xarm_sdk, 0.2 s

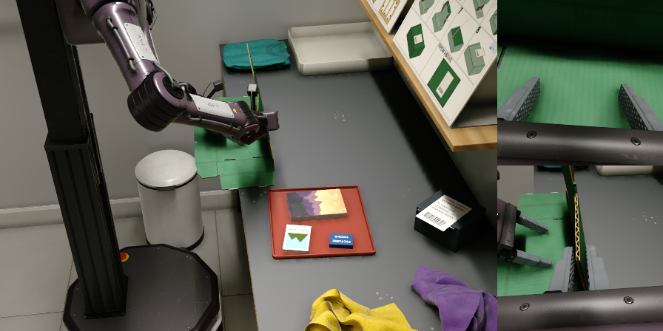R 412 -63 942, 20 88 -42, 98 -16 13, 14. L 360 71 818, 76 1 -65, 1 -100 0, 90. Base. Camera 276 -1600 1870, 5 82 -57, 100 -9 -4
right.set_servo_cartesian([412.0, -63.1, 942.2, 162.4, -63.7, 96.8])
right.set_gripper_position(105)
left.set_servo_cartesian([360.1, 71.4, 818.1, 180.0, -49.1, 0.9])
left.set_gripper_position(697)
base.move(0.0, 0.0, 0.0)

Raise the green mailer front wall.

right.set_servo_cartesian([391.9, -63.7, 936.6, 148.6, -58.2, 110.9])
right.set_gripper_position(102)
left.set_servo_cartesian([358.4, 72.5, 812.1, 180.1, -48.1, 0.6])
